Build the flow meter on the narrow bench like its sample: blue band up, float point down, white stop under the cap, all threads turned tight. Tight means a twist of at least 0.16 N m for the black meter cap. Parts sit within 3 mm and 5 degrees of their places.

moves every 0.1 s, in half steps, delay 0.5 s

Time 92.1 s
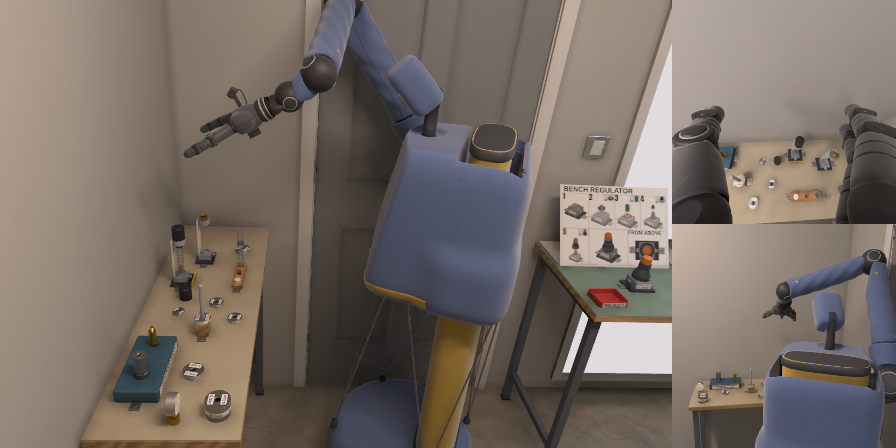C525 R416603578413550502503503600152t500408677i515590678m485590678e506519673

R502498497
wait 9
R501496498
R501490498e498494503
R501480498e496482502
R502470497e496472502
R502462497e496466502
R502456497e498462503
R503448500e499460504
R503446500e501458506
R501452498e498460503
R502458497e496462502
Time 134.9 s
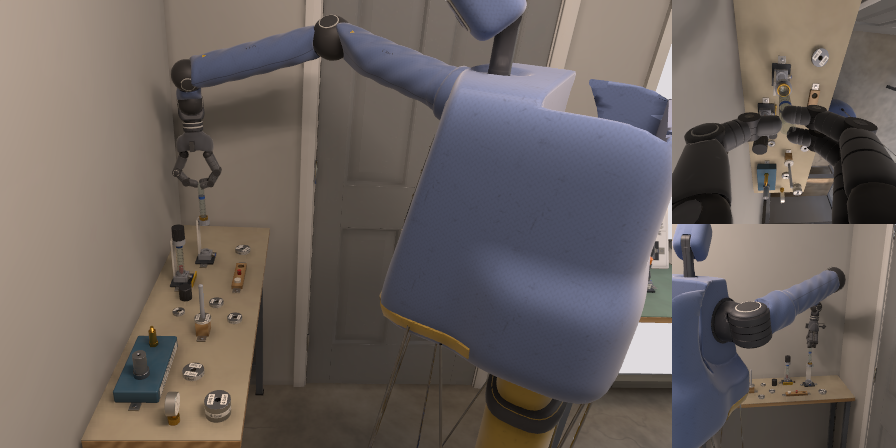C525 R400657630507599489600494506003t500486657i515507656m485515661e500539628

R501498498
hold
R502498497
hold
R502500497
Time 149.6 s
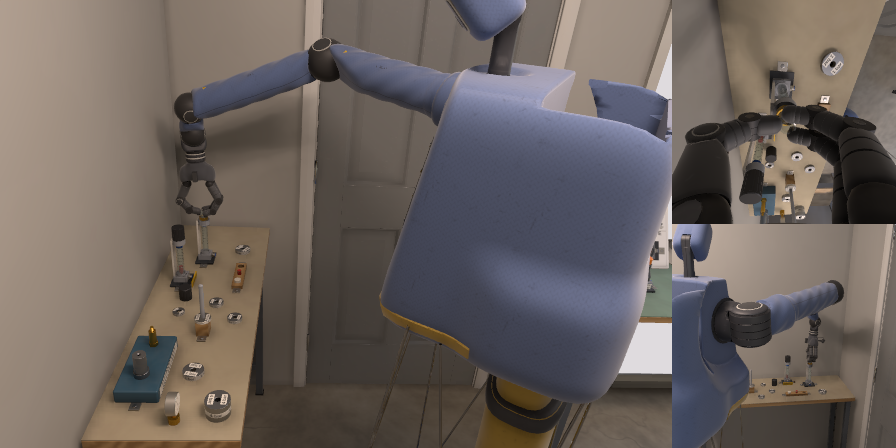C525 R400681631507599491600493506002t500486658i515507657m485515661e497554628

R502496494
R501498496t500515491i500492495
hold
R501500496
hold
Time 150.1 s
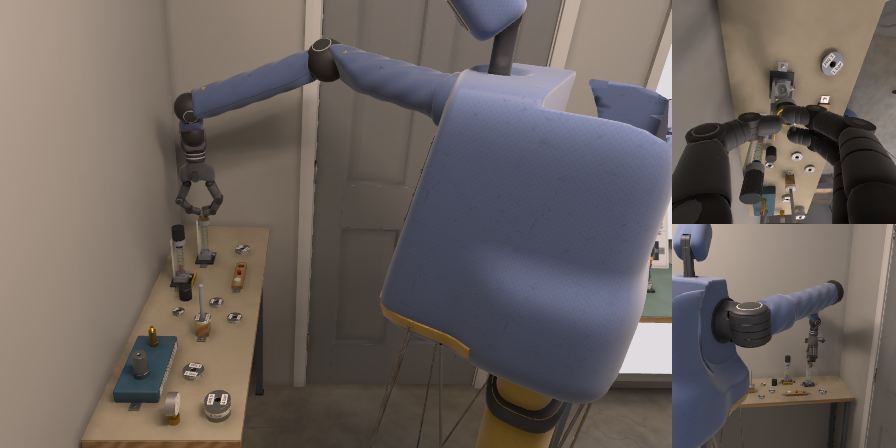C525 R400681631507599491600493506002t500486658i515507657m485515661e497554628

R501502496
R502500494
R502498491
R499498494
R501498496
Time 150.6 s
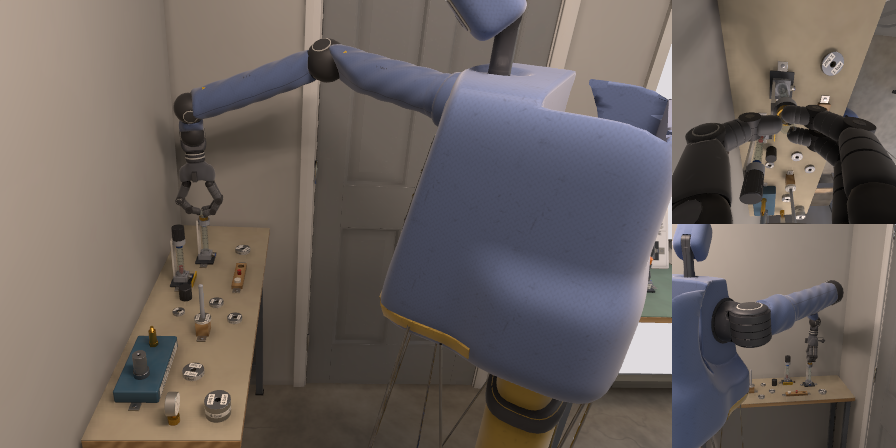C525 R400681631507599491600493506002t500486658i515507657m485515661e497554628

R501498496
hold
R501500496
hold
R500496493
R498496496
R500498497
hold
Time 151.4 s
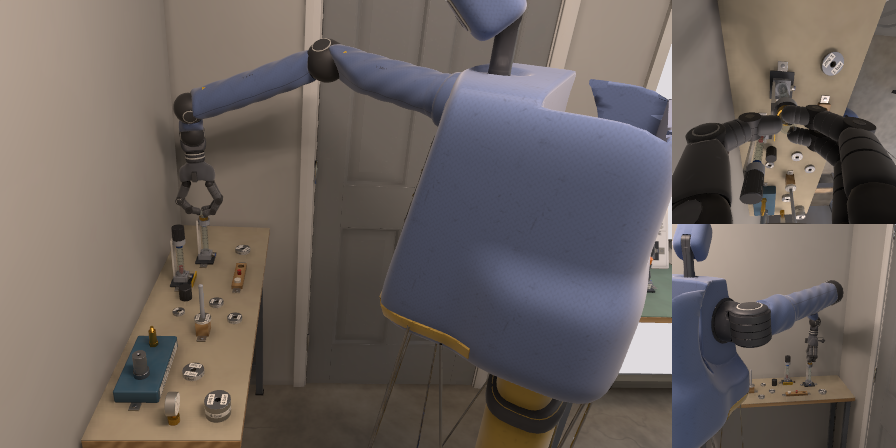C525 R400681631507599491600493506002t500486658i515507657m485515661e496554628

R500500497
R502500497
R501502496
R499500494
R500496497
R501496498
R503498500
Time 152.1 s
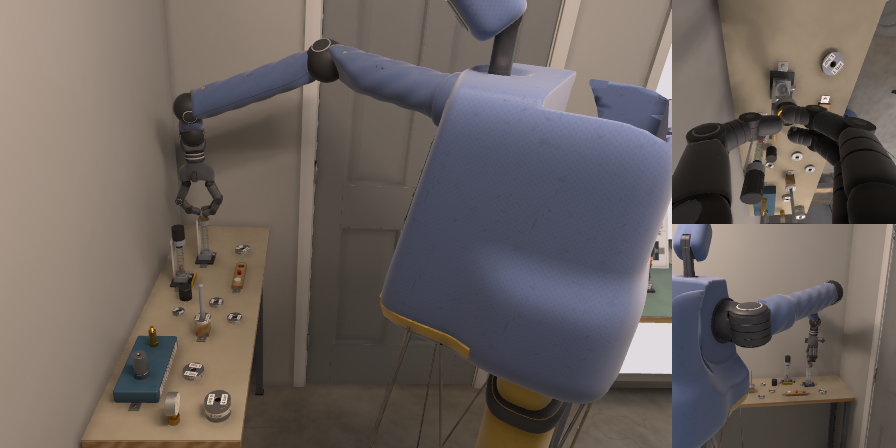C525 R400681631507599491600493506002t500487657i515506656m485515661e496555628

hold
R502500497
R502502497
R501502498
R501500498
R503496500
R504498498
hold
R504500498
R502500497
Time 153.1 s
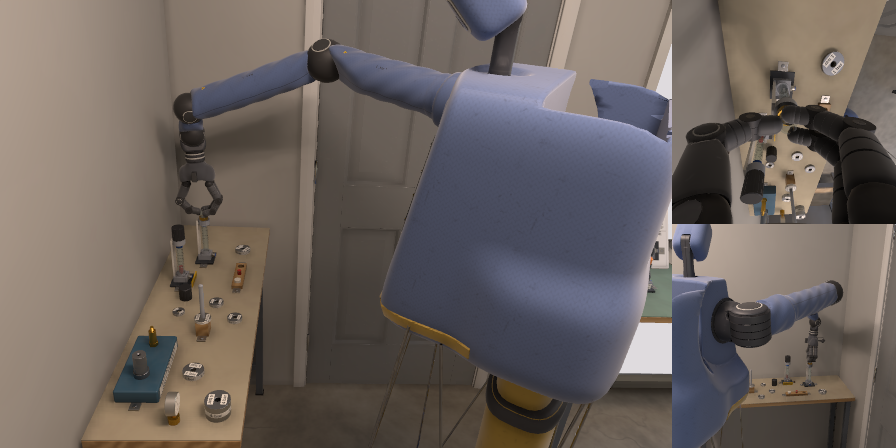C525 R400681631507599491600493506002t500487658i515506656m485515662e496555628

hold
R504498498
R504496498
hold
R502498497
R502500497
Ri500493497
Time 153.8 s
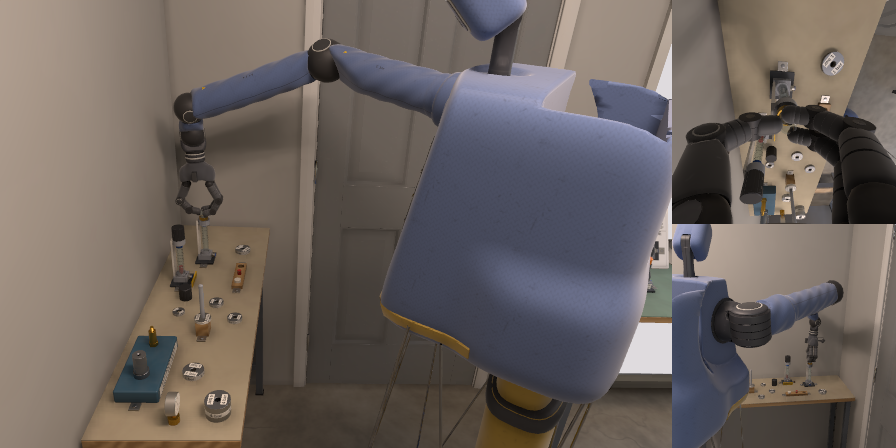C525 R400681631507599491600493506002t500487658i515506656m485515662e497555628

R502502497
R504500498
R502498497
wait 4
R502500497
R502498497
R504496495
hold
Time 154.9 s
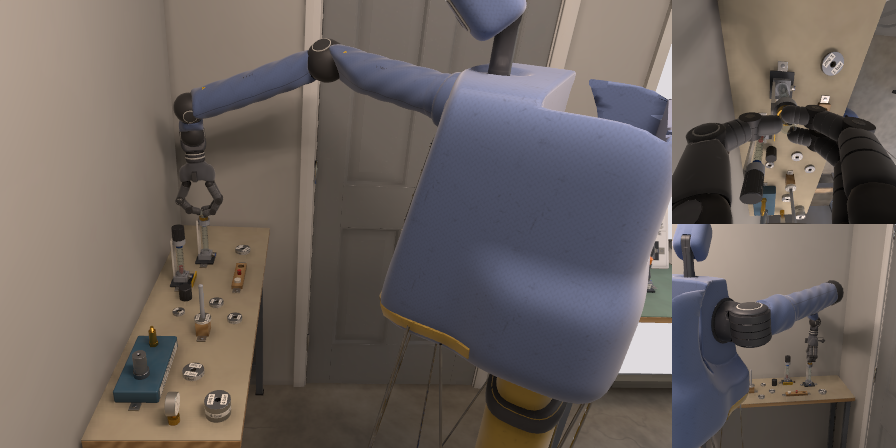C525 R400681631507599491600493506002t500487658i515506656m485515662e497555628

R501498496
R501500496
hold
hold
R502498497
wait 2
R502496497
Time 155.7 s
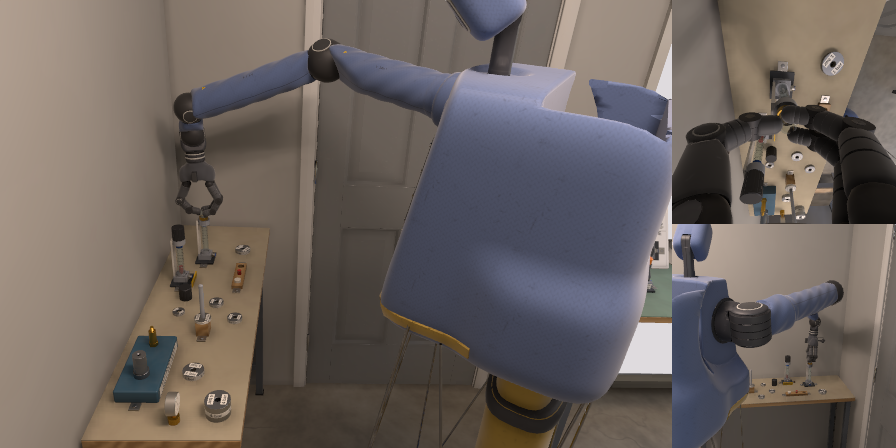C525 R400681631507599491600493506002t500487658i515506657m485515662e497555628

R502494497500500500500
R502494497496500499500
R501494498493500500500
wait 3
R502500497
R502504497
R502508497
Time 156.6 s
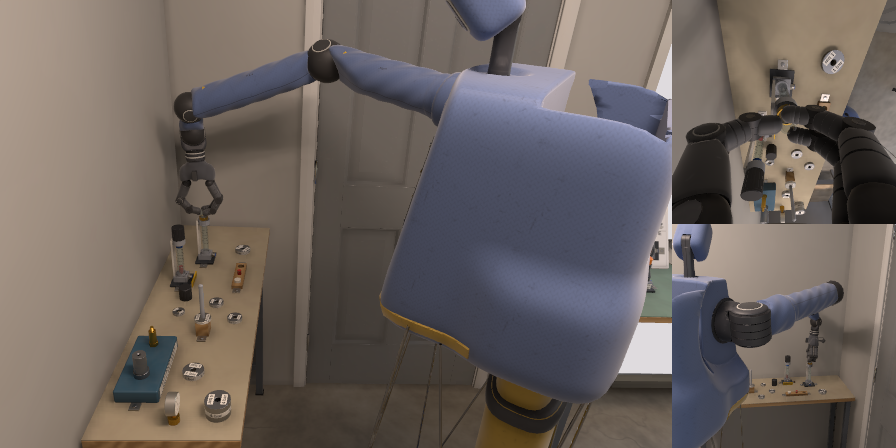C525 R400681631507599488600493506002t500487658i515506657m485515662e497555628

R502510497
R502506497
R502496497
hold
hold
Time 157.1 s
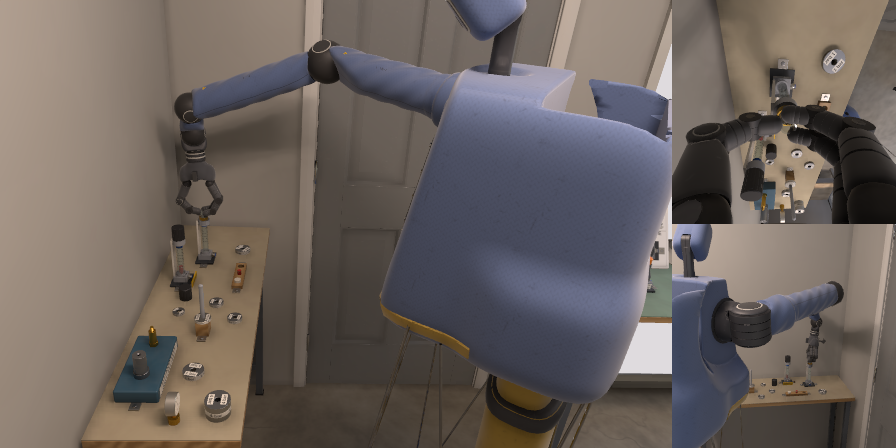C525 R400682631507599487600493506002t500487658i515506657m485515662e497556628

R502496497500500500500
hold
Ri500494497m500482489
Rt500513492m500484491
Rt500506497i500497499m500492496
Rt500499500i500501500m500500501
Rt500498500i500502500m500502500
Rt500497500i500503500m500503500
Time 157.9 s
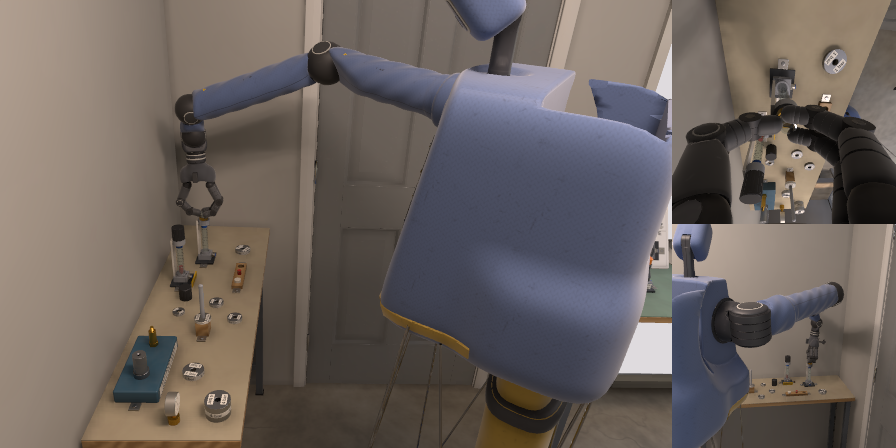C525 R400683631507599487600493506002t500487658i515506657m485515662e497556629

Rt500497499i500504500m500504499
Rt500491500i500514501m500508498
Ri500518503m500508498
Ri500518503m500504499
Ri500508502m500500499
Ri500500501m500498500
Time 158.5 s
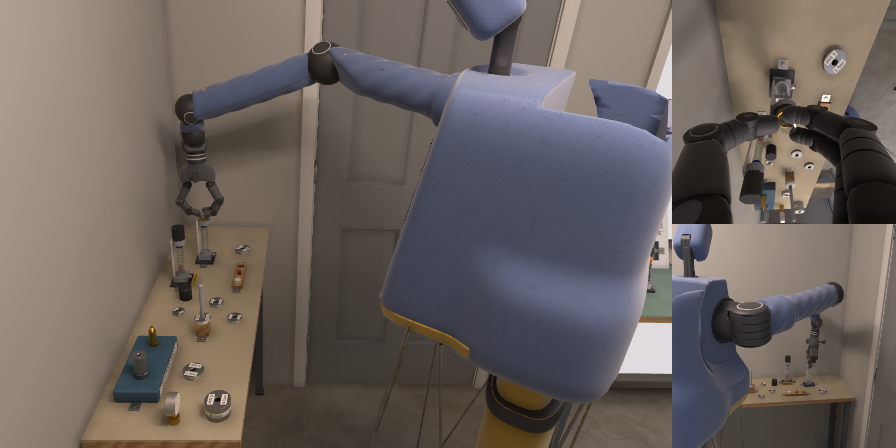C525 R400683632507599487600493506008t500483658i515508657m485519662e497556628

R502484497
R502464497t500502500i500499500
R519452482502500501500t500501500m500499500
R546454460504500501500t500503499i500499499m500498499
R565466444508502503500t500499500i500500501m500499500
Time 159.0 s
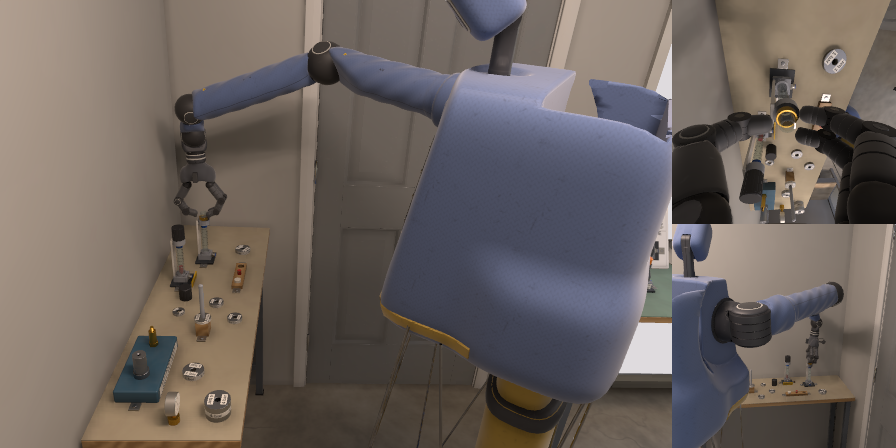C525 R400683631507599487600493506028t500475658i515526660m485525660e497556628

R577484436509502504500t500502499i500498499m500498499
R582500429509500504500t500504499i500496499m500496499
R582508429509500504500t500506498i500494498m500495498e544494534
R575524434509500504500t500498501i500501500m500501500e533502526
R568546441506500505500i500501501m500503501
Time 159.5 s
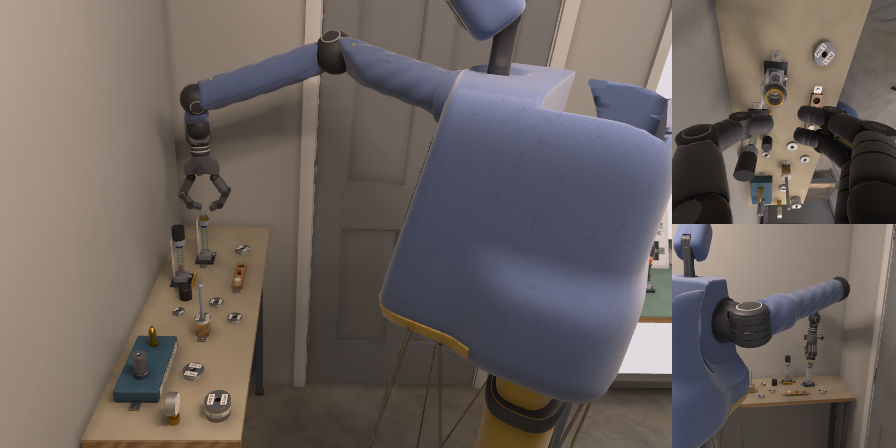C525 R406674626506599490600494506025t500477658i515525660m485523660e503549633

R552570455t500496502
R534586468m500501501
R519596482
R507596490e482562494
R501582496
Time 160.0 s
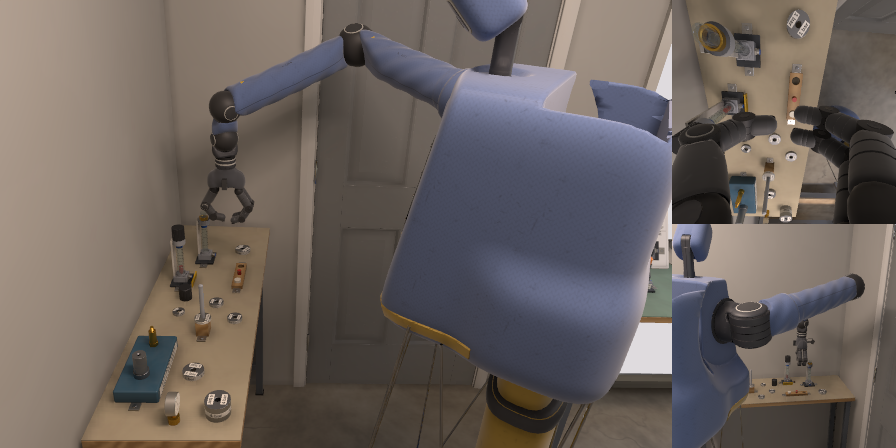C525 R427677608500600500600500505019t500479657i515522659m485520659e517545645

R502566497
R504548498502502501500
R502530497
R500512497
R500502497
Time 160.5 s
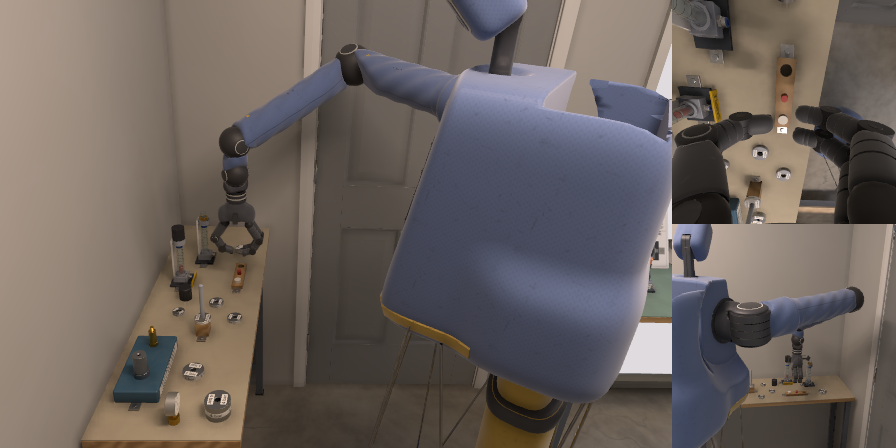C525 R433704603501600500600499505024t500476659i515522660m485522660e515562645

hold
hold
R501506498500498500500t500502500i500499500m500498500
R500518500m500499500
R501524498t500504498i500498499m500498499
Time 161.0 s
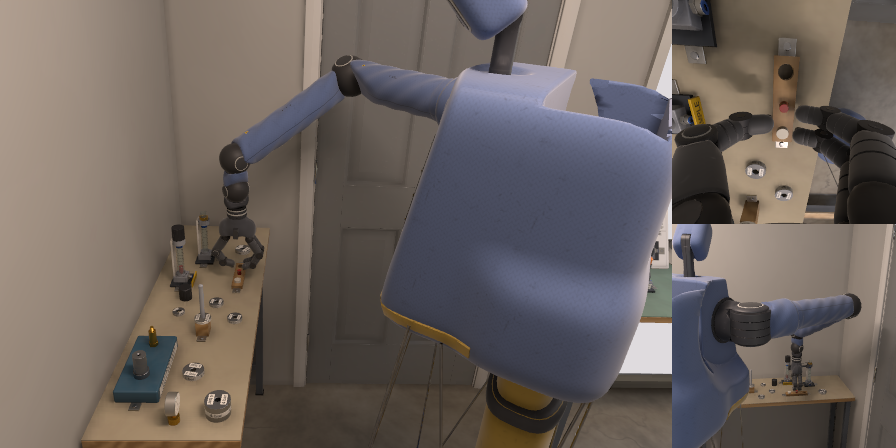C525 R433712603500600500600500504024t500476659i515522660m485522660e514567645

R501524498t500501500i500499500m500499500
R501518498t500502499i500499499m500498499
R501512498t500502499i500498499m500497499
Rt500499500i500500501m500500501
R502500497t500498501i500500501m500501501
Rt500502501i500497501m500497501
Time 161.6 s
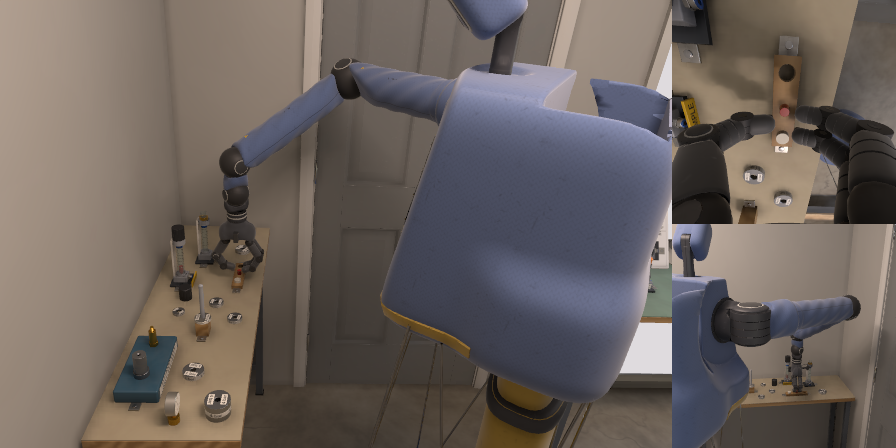C525 R433716603501600500600499505019t500479658i515521659m485521660e513571644

R500498497t500504501i500495500m500495500
Rt500505500m500495500
Rt500504500i500495500m500495500
Rt500503500i500495500m500495500
Rt500503500i500495500m500495500
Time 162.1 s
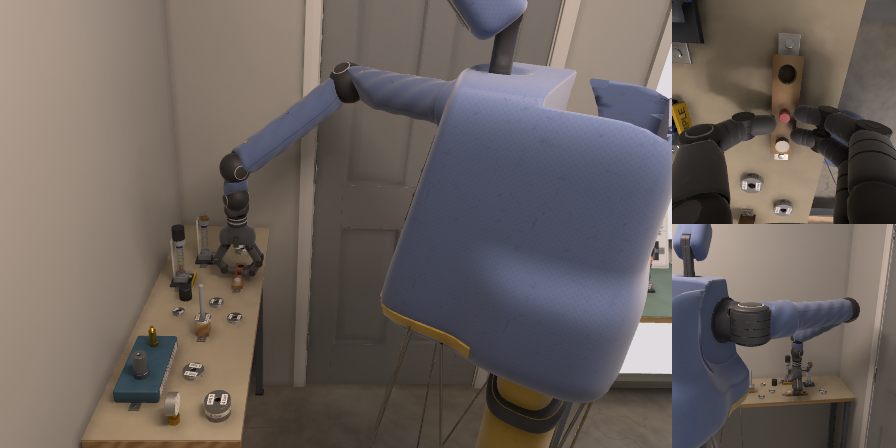C525 R433719603500600500600500504019t500479658i515521660m485519660e513572644

Rt500498500i500501500m500495500
Rt500500499i500499499m500500499
Rt500502499i500498499m500500499
Rt500504498i500496498m500499498
Rm500499499
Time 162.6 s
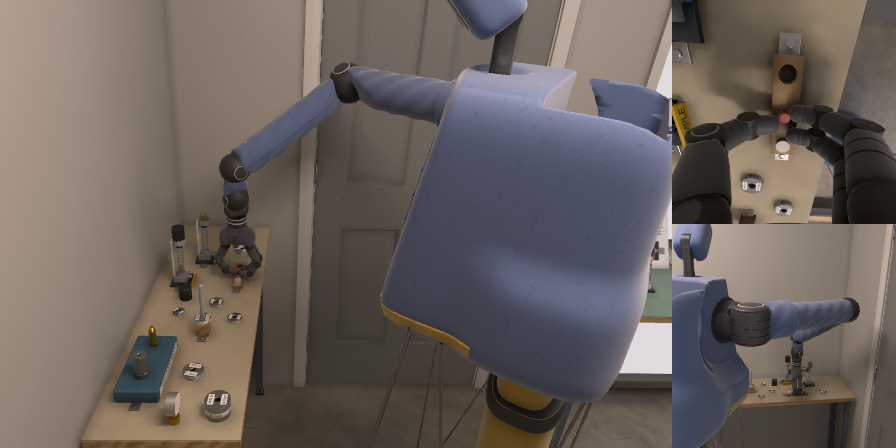C525 R433719603500600500600500504006t500485659i515514660m485512660e513572644

Rm500498500
Rm500499500
hold
Rt500503499i500496499
R501494498
